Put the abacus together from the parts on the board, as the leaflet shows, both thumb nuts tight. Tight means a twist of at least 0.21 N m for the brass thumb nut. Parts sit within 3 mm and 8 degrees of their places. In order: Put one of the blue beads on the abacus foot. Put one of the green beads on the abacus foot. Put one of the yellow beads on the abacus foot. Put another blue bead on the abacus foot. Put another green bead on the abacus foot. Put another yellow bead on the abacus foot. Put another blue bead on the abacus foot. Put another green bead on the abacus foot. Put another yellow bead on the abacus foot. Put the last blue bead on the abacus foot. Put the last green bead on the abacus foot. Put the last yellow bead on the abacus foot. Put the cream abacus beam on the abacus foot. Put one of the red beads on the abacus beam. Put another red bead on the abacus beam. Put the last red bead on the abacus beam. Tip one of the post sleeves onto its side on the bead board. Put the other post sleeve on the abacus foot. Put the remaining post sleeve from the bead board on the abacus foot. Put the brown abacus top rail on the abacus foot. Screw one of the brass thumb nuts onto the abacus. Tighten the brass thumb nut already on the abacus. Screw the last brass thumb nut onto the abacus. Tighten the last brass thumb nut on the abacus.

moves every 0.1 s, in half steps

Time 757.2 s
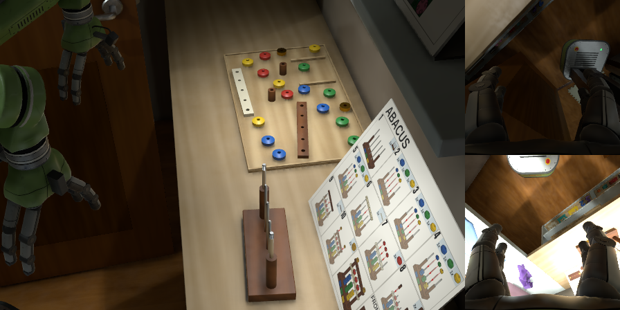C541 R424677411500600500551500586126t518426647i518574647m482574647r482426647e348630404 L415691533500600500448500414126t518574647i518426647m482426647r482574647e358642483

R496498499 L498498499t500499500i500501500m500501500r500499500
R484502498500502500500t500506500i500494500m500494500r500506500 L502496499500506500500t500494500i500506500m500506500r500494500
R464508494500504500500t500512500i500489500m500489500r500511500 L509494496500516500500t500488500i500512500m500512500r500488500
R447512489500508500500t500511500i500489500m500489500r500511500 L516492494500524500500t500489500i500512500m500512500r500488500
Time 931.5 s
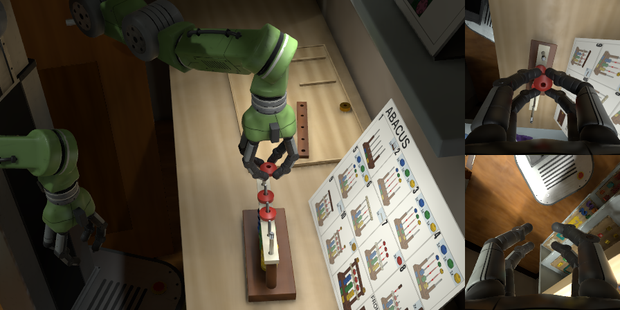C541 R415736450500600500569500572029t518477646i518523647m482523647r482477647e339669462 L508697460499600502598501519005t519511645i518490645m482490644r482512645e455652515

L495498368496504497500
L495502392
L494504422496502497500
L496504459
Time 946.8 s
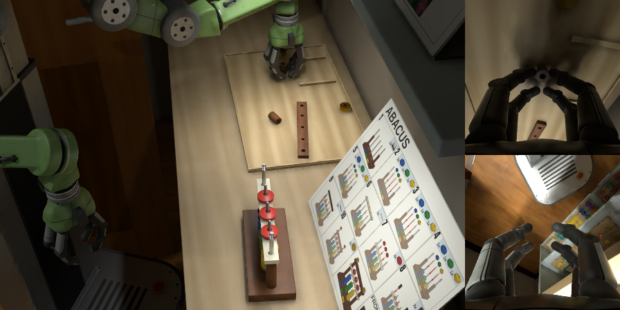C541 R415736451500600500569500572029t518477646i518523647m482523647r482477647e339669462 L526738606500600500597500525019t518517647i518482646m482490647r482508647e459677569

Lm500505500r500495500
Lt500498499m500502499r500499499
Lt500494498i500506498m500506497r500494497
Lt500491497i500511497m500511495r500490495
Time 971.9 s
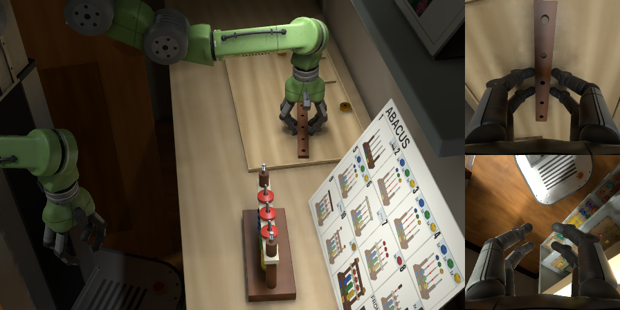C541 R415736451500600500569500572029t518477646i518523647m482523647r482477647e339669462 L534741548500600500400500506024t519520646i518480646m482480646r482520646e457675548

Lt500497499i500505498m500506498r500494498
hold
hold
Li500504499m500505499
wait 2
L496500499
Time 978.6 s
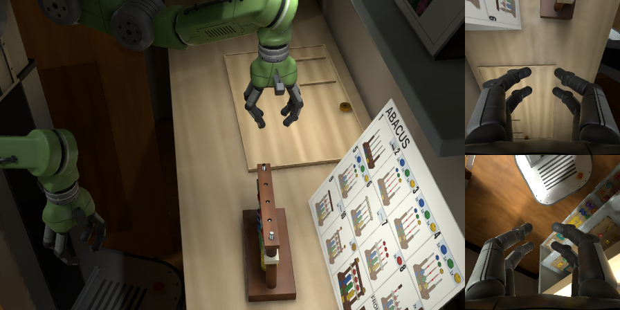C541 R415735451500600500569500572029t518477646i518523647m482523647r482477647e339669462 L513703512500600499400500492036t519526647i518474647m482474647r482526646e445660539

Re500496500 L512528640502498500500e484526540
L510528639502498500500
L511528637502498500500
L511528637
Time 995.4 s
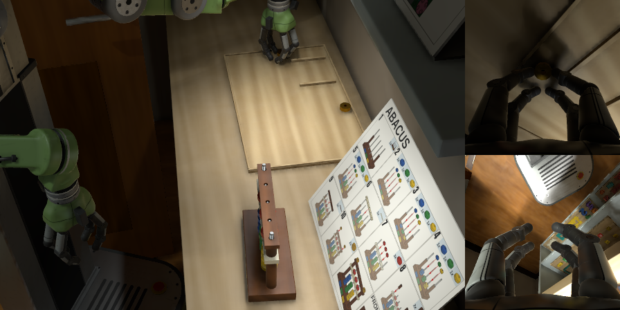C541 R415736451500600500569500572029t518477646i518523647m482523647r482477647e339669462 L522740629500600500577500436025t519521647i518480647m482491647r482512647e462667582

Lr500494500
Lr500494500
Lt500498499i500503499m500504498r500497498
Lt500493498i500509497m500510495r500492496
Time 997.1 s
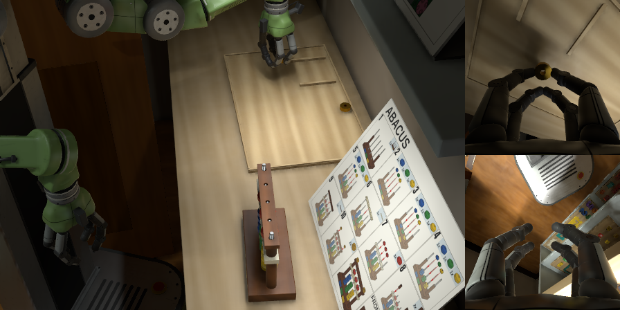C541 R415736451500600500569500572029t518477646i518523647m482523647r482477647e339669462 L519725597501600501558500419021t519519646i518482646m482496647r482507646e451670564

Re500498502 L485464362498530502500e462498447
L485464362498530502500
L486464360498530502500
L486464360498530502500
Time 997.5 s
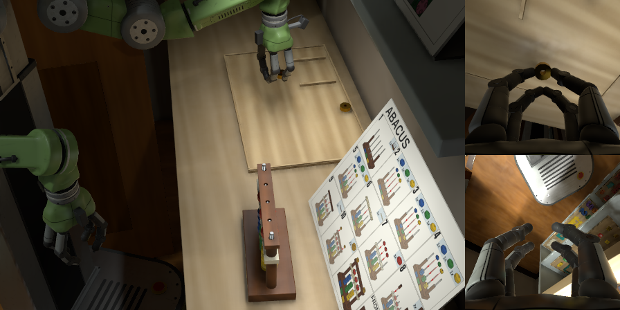C541 R415736451500600500569500572029t518477646i518523647m482523647r482477647e339669462 L517718569501600501540501408021t519519646i518482646m482496647r482507646e442669554

L486462360498532502500
L486464360498532502500e488484472
Re500502502 L485464362498530502500e496484473
L487464362498530502500
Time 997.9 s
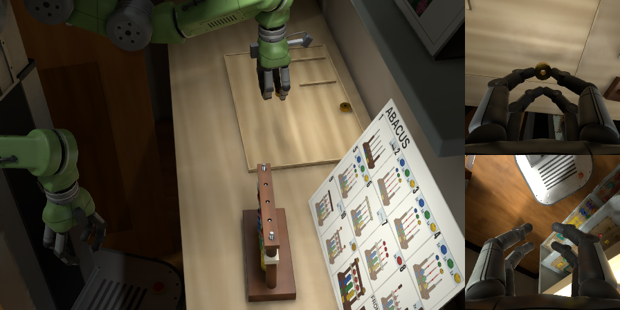C541 R415736451500600500569500572029t518477646i518523647m482523647r482477647e339669462 L514710540501600501519501402021t519519646i518482646m482496647r482507646e439665547

L486464360498530502500e511482471
L486464360498530502500e521488467
L486464360498530502500
L486468360498530502500
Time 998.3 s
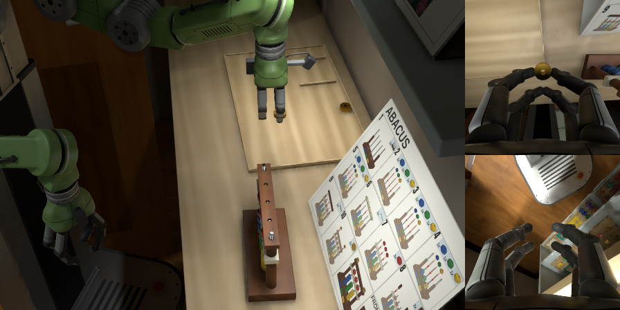C541 R415736451500600500569500572029t518477646i518523647m482523647r482477647e339669462 L512703512501600501498501400021t519519646i518482646m482496647r482507646e442662541

L486472358498532502500
L486476358498532502500
L484480356498530500500
L484484356498530500500
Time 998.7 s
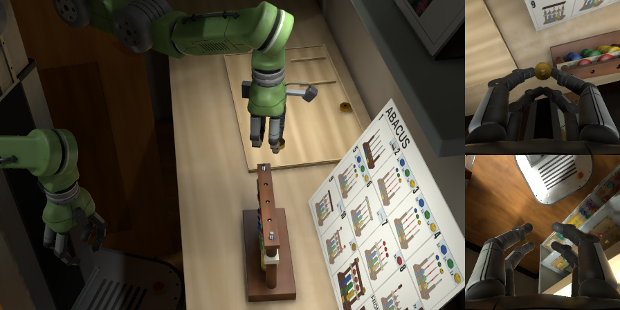C541 R415736451500600500569500572029t518477646i518523647m482523647r482477647e339669462 L509699482500600502476502403021t519519646i518482646m482496647r482507646e449656529

Re500502502 L484486358496530499500e528462425
L484490358496530499500
L484494358496530499500
L484496358498532500500
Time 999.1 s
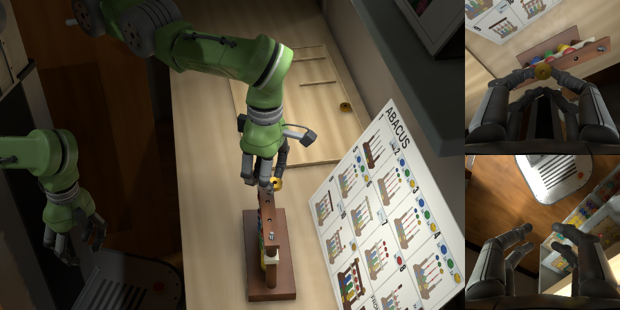C541 R415736450500600500569500572029t518477646i518523647m482523647r482477647e339670462 L506698453500600501456501410021t519519646i518482646m482496647r482507646e455648512

L485496362498530500500
L488502387496520497500
L491506418496510497500e508486447
Re500496502 L493504456e502502472
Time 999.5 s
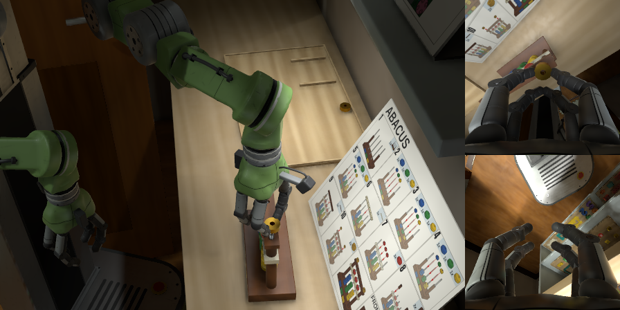C541 R415736450500600500569500572029t518477646i518523647m482523647r482477647e339670462 L505699432500600502445501417021t519519646i518482646m482496647r482507646e460641495

Le500506490
hold
hold
hold
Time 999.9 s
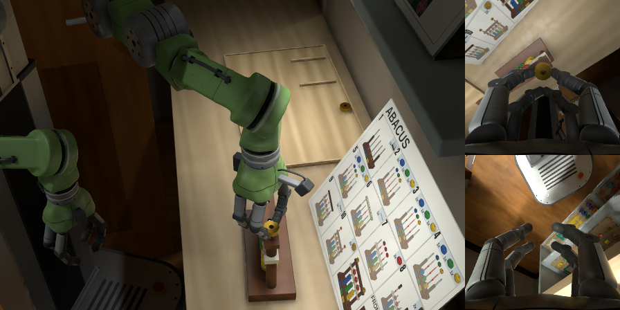C541 R415736450500600500569500572029t518477646i518523647m482523647r482477647e339669462 L504699431500600501445501417021t519519646i518482646m482496647r482507646e460642493

L500500502498500500500
hold
L498498502
L498496502
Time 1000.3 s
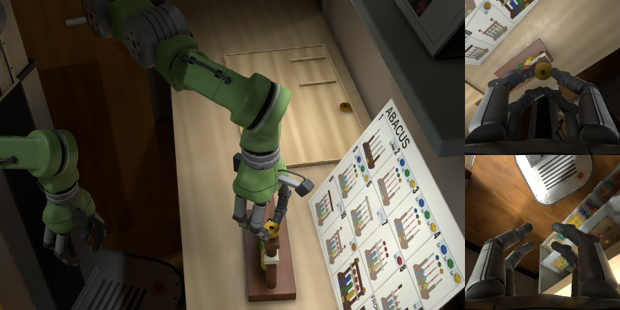C541 R415736450500600500569500572029t518477646i518523647m482523647r482477647e339669462 L504699431500600500445500417021t519519646i518482646m482496647r482507646e460642494

hold
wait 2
L499498504
L499498506
L499498506
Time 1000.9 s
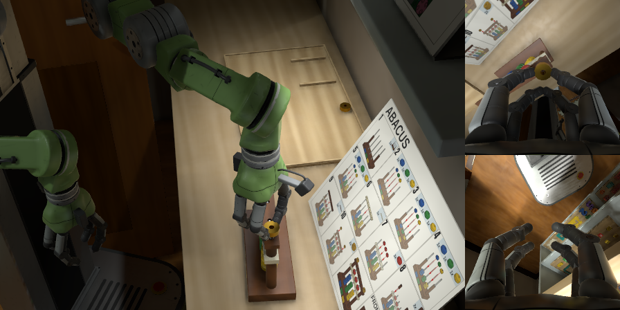C541 R415736450500600500569500572029t518477646i518523647m482523647r482477647e339669462 L504699431500600500445500417021t519519646i518482646m482496647r482507646e460643494

hold
hold
hold
L499502504
L501504506
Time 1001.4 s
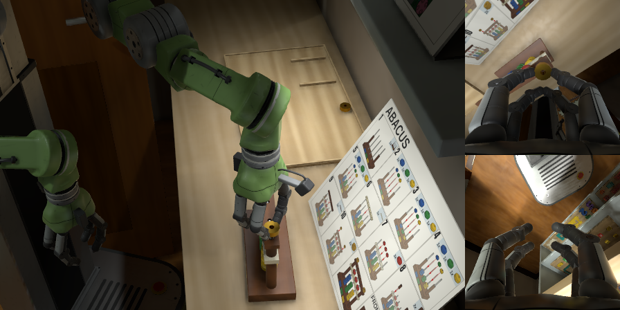C541 R415736450500600500569500572029t518477646i518523647m482523647r482477647e339669462 L505699431500600500445500417021t519519646i518482646m482496647r482507646e460643494

L501508508
L499508506
L497510504
L497512504
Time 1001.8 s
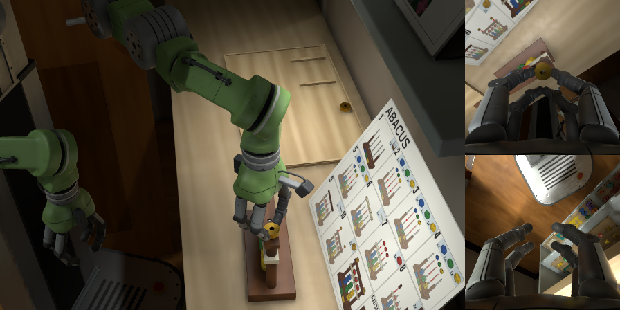C541 R415736450500600500569500572029t518477646i518523647m482523647r482477647e339669462 L504701432500600500445500417021t519519646i518482646m482496647r482507646e460644495

L500508502
hold
L499500504
hold
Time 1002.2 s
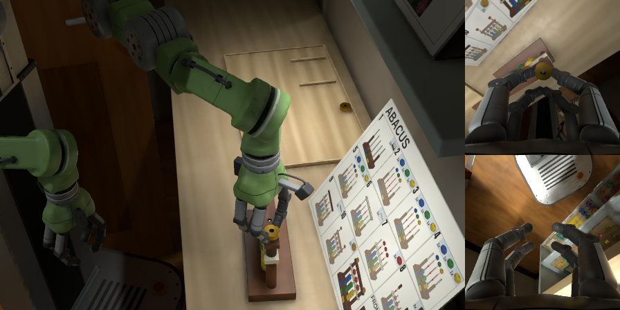C541 R415736450500600500569500572029t518477646i518523647m482523647r482477647e339669462 L505702432500600500445500417021t519519646i518482646m482496647r482507646e460644495

L499500504500504500500
L503498507502528500500
L506498511502556502500
L512500512500584502500
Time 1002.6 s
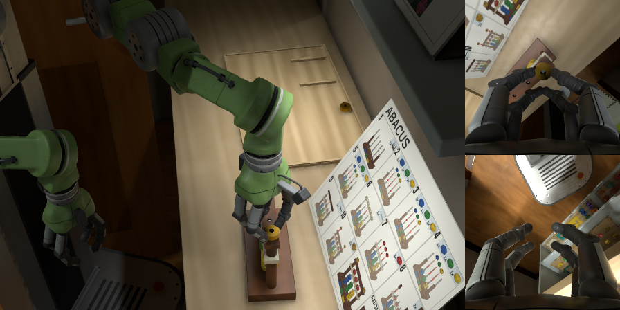C541 R415736450500600500569500572029t518477646i518523647m482523647r482477647e339669462 L505702433499600500424500434021t519519646i518482646m482496647r482507646e460645495

L516500513500604500500
L519498509500614500500
Re500498502 L519500505500616500500e513516496
Re502498502 L520500501500616500500e515516492
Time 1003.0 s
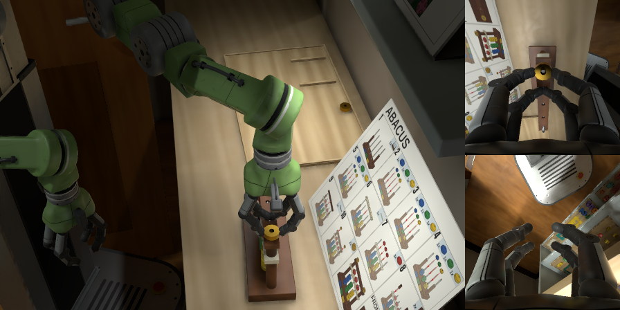C541 R415736450500600500569500572029t518477646i518523647m482523647r482477647e339669462 L509702434500600501400500510021t519519646i518482646m482496647r482507646e462647494

L519500497498614500500
L517500493498614500500
L516500490500616500500
L512498488500616500500
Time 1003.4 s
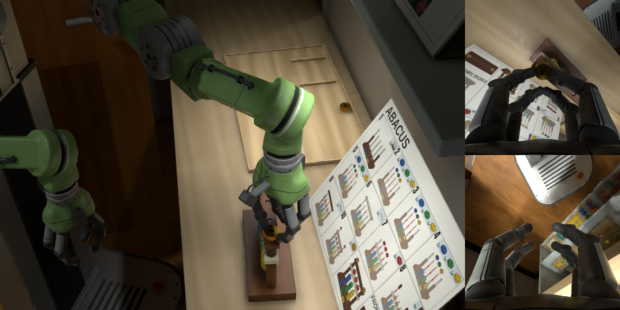C541 R415736450500600500569500572029t518477646i518523647m482523647r482477647e339669462 L513702432499600501440499580021t519519646i518482646m482496647r482507646e465648492

L508500485500616500500t500488495i500515495
L505500483498616500500
L499498482498616500500
L495498483498616500500
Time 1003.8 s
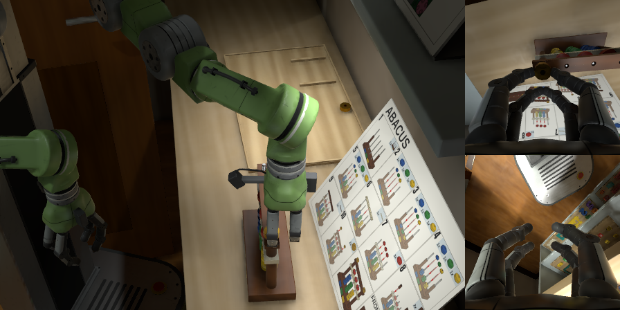C541 R415736450500600500569500572029t518477646i518523647m482523647r482477647e339669462 L514702428500600501518500598021t519518646i518482646m482496647r482507646e467646489

L493500483500616500500
L488500486500616500500
L483498489498616500500
L481500493498616500500
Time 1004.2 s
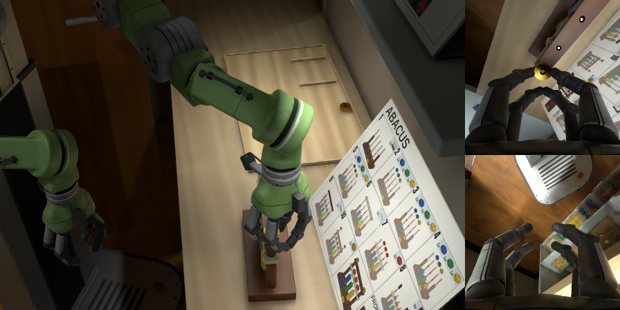C541 R415736450500600500569500572029t518477646i518523647m482523647r482477647e339669462 L511702425500600500585500553021t519518646i518482646m482496647r482507646e466645487

L481500495500616500500
L480500501500614500500
L479498505500614502500
L478500509500616502500
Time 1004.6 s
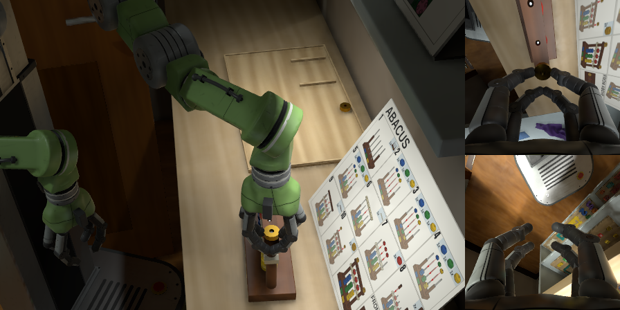C541 R415736450500600500569500572029t518477646i518523647m482523647r482477647e339669462 L507702424499600501596501473021t519518646i518482646m482496647r482507646e464648487

Re499500504 L480500513500616500500e489534508
L483498516498616500500i501516494e490536511
L487500518500616502500
L490500523500616502500
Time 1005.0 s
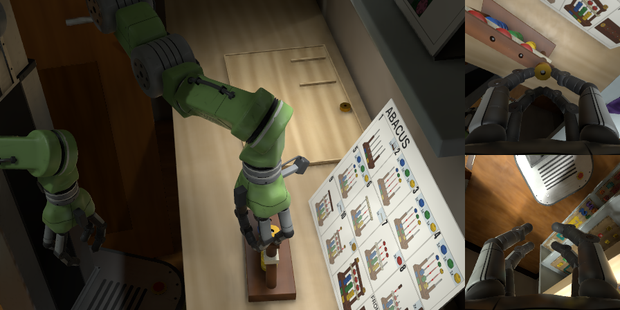C541 R415736450500600500569500572029t518477646i518523647m482523647r482477647e339669462 L504702427500600501545501411021t519518646i518482646m482496647r482507646e462655489

L494500523500612500500
L497500520500596500500
L499498516500574500500
L500498510500544500500
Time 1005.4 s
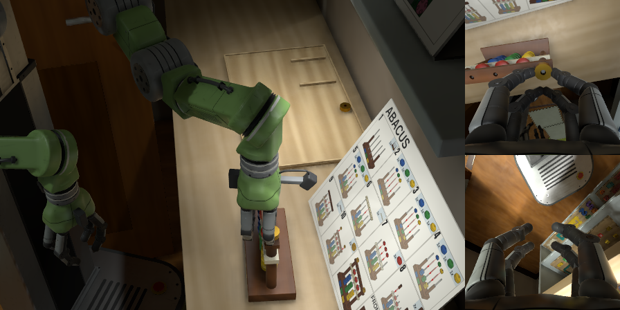C541 R415736450500600500569500572029t518477646i518523647m482523647r482477647e339669462 L504702430500600500483500401021t519519646i518482646m482496647r482507646e461659491

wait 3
L499498504t500494498i501508497m500509496r500492496
Lt500501500i500501500m500501500r500499500
Li500499500m500499500r500501500
Lt500501500i500498500m500498500r500501500
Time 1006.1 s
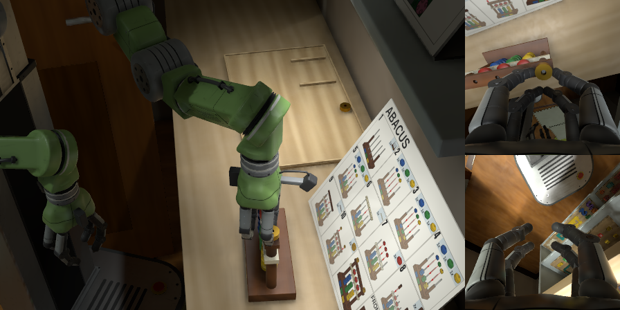C541 R415736450500600500569500572029t518477646i518523647m482523647r482477647e339669462 L504702430500600500481500402025t519521646i518481646m482494647r482509647e461659491

L500498502t500501500i500498500m500498500r500502500
L500498502500496500500t500502500i500497500m500498500r500502500
L501496496500470500500t500508500i500493500m500489500r500512500
L502494490500440500500i500495500m500484500r500514500
L502492486498410500500t500504500i500498500m500484500
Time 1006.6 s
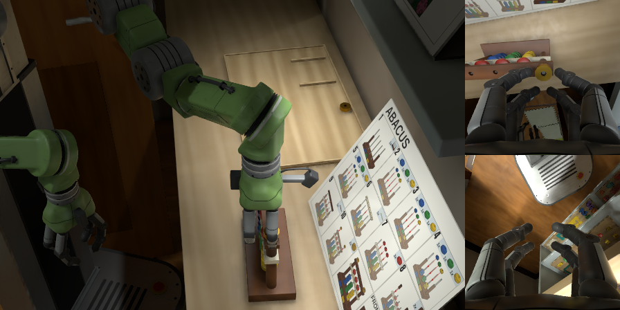C541 R415736450500600500569500572029t518477646i518523647m482523647r482477647e339669462 L504702429500600501502501400037t519528646i518475646m482486647r482518647e462657490

L504494486498390500500t500499500
L506496487500380500500t500497500
L510498487500378500500t500496500
Re500498500 L514498490500378500500r500501500e510480489
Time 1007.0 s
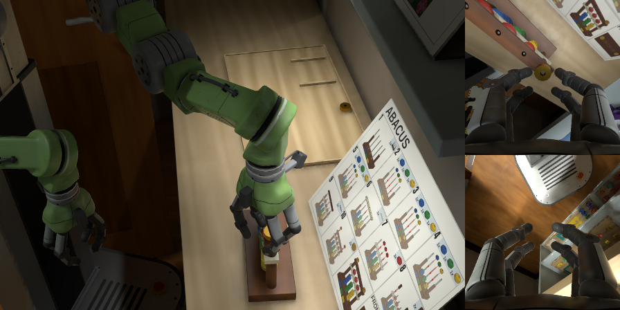C541 R415736450500600500569500572029t518477646i518523647m482523647r482477647e339669462 L506701426499600500575501433035t519526646i518476646m482476647r482524647e463652488

L515498494500378500500
L516496499500378498500
L516500503500378500500
L517498505500378500500
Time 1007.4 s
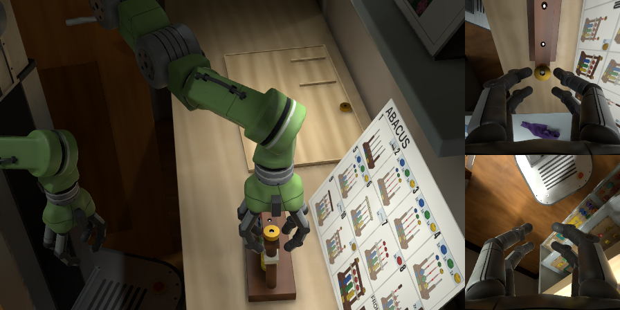C541 R415736450500600500569500572029t518477646i518523647m482523647r482477647e339669462 L509701425499600500599501515033t519524646i518476646m482475647r482525647e465648487

L517498511500378500500
L514498514500378498500
L510500516500378500500
L507498517500378500500
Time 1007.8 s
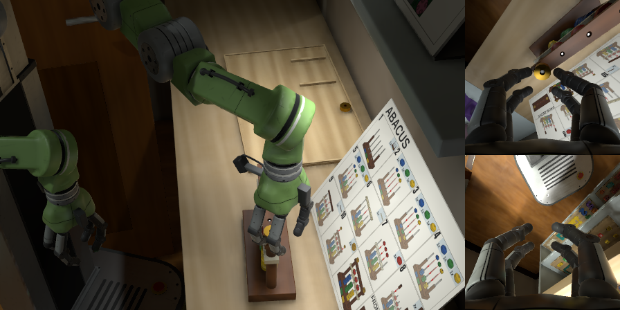C541 R415736450500600500569500572029t518477646i518523647m482523647r482477647e339669462 L513701427500600500552500586033t519524646i518476646m482475647r482525647e467646488

L503498521500378500500e500508512
L499498522502378500500e498514512
Re500502500 L495498521502378500500e496508514
L493498519500378500500
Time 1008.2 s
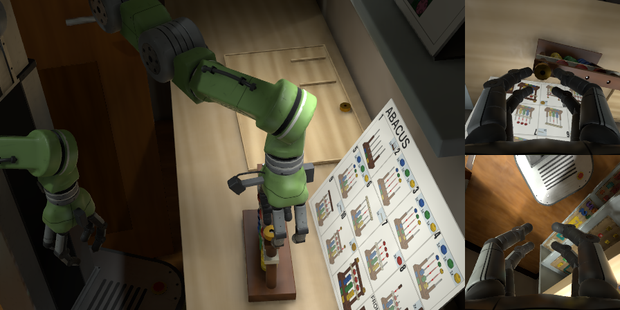C541 R415736450500600500569500572029t518477646i518523647m482523647r482477647e339669462 L513701430499600500467500594033t519524646i518476646m482475647r482525647e466648491

L489500518500378500500
L485500516500378500500
L482498511502378500500
L481498507502378500500
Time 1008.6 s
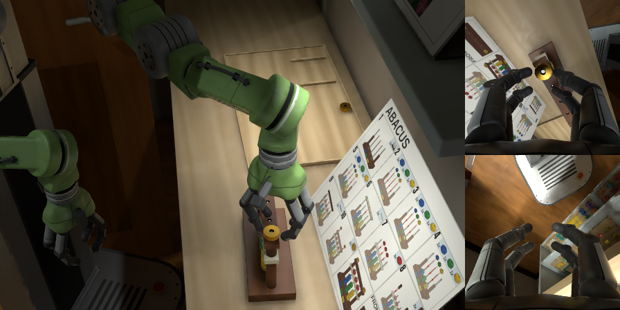C541 R415736450500600500569500572029t518477646i518523647m482523647r482477647e339669462 L510701433499600500406500535033t519524646i518476646m482475647r482525647e464648494

L479498503500378500500
Re500502500 L480498499500376500500e487490504
Re500504500 L480498497500378500500e490488500
Re500506500 L485498494502378500500e492482497
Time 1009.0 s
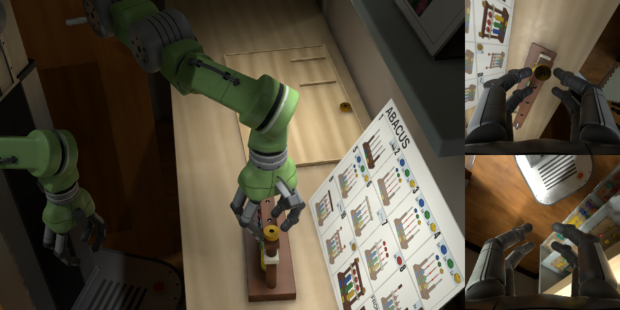C541 R415736450500600500569500572029t518477646i518523647m482523647r482477647e339669462 L507701433500600500413500450033t519524646i518476646m482475647r482525647e461645495

L485502492502380500500
L489502490500396500500
L493502491500420500500
L497500495500454500500
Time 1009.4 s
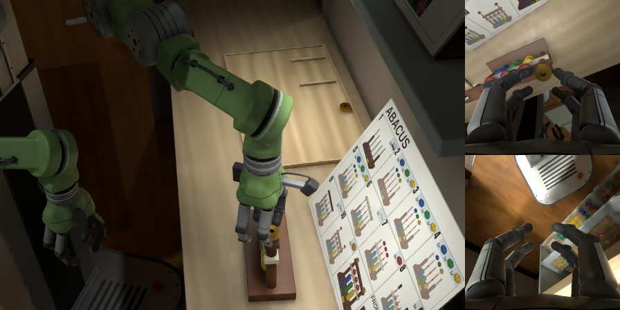C541 R415736450500600500569500572029t518477646i518523647m482523647r482477647e339670462 L505702430499600500470500405033t519524646i518476646m482475647r482525647e460641493

hold
L497498504
hold
Lt500498500i500502500m500504499r500497499
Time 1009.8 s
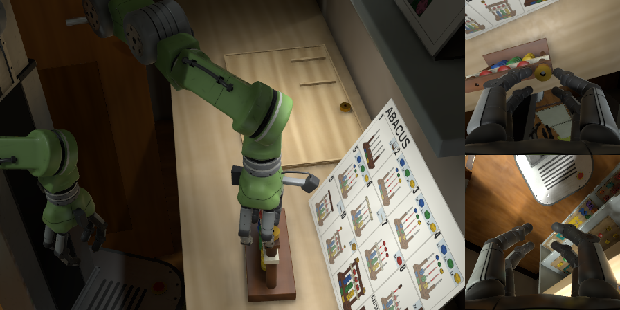C541 R415736450500600500569500572029t518477646i518523647m482523647r482477647e339670462 L504702430499600500477500403033t519524646i518476646m482475647r482525647e460640493

L498500502t500496500i500505500m500506499r500494499
L498500502498500498500t500496500m500506500r500495500
Lt500496500i500505500m500505500r500496500
Lt500496500i500505500m500504500r500496500
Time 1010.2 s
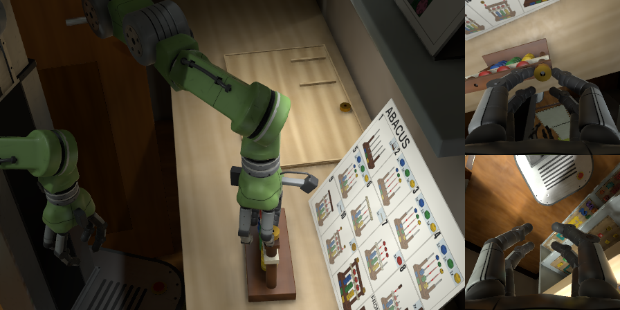C541 R415736450500600500569500572029t518477646i518523647m482523647r482477647e339670462 L504702430500600500477500403025t519520646i518480647m482481647r482520646e460641493

Lt500499499i500503499m500503499r500498499
L499498504500504500500t500495498i500509497m500508497r500492498
L501498506500530500500t500490496i500515494m500513495r500487495
L502498511500560500500t500489496i500516494m500513495r500487495
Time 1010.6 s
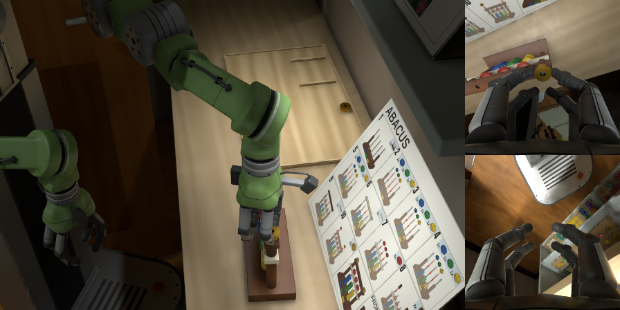C541 R415736450500600500569500572029t518477646i518523647m482523647r482477647e339670462 L504702430500600500469500405022t519519646i518481646m482490644r482512644e460641493

L506498515500590500500t499488496i500517493m500510496r500490496
Re500502500 L510496516500610500500e505526507
Re498494500 L514496514500620498500m500505498
L515498510500622498500t500489496i500517494
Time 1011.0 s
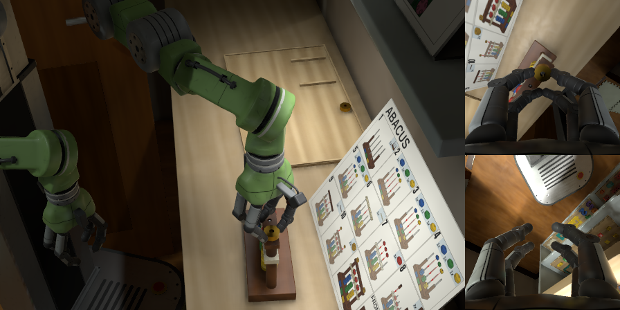C541 R415736450500600500569500572029t518477646i518523647m482523647r482477647e339670462 L506702433500600500413500450021t518518646i518482646m482494642r482507642e461646495

L517498507500622500500
L518498503500624500500
L516498499500624500500
Re500498500 L515498494500622500500e514510490
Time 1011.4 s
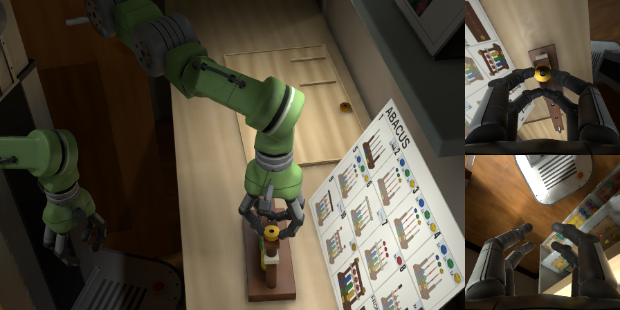C541 R415736450500600500569500572029t518477646i518523647m482523647r482477647e339669462 L510702433500600500406500535021t518518646i518482646m482494642r482507642e463647494

L513498492500622500500
L510498487500622500500
L506496485500622500500
L503496484498624500500
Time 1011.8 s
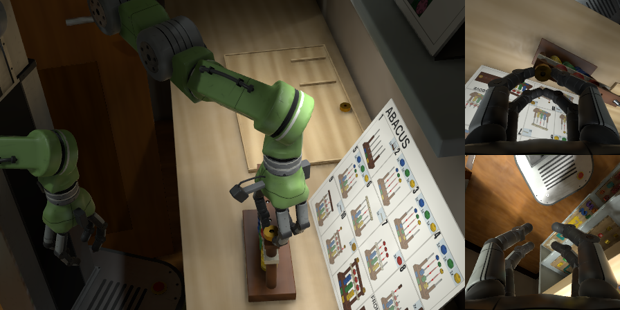C541 R415736450500600500569500572029t518477646i518523647m482523647r482477647e339669462 L513702430500600501467499594021t518518646i518482646m482494642r482507642e466647491

L499498484498624500500
L496498485500622500500
L492498487500622500500
L488498488500622500500
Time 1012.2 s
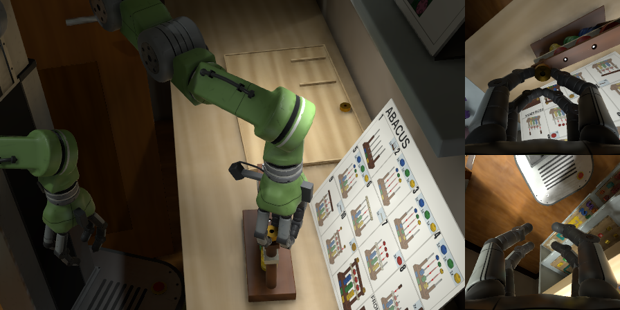C541 R415736450500600500569500572029t518477646i518523647m482523647r482477647e339669462 L512702427500600500552500586021t518518646i518482646m482494642r482507642e466646488

L485498490498622500500
L483498493498622500500
L480498497500622500500
L480498501500624500500
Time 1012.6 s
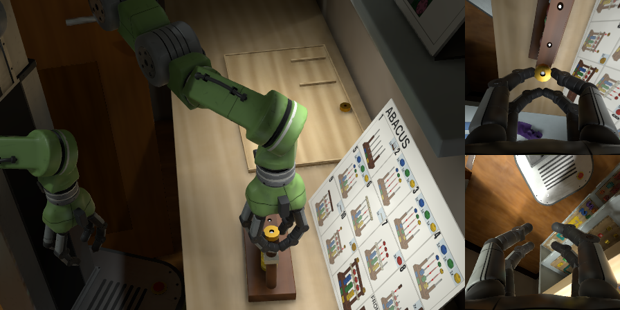C541 R415736450500600500569500572029t518477646i518523647m482523647r482477647e339669462 L509702424500600500599500515021t518518646i518482646m482494642r482507642e465648487

L481498505500624500500
L480498509500622500500
L482498513500622500500
L485498516500622500500
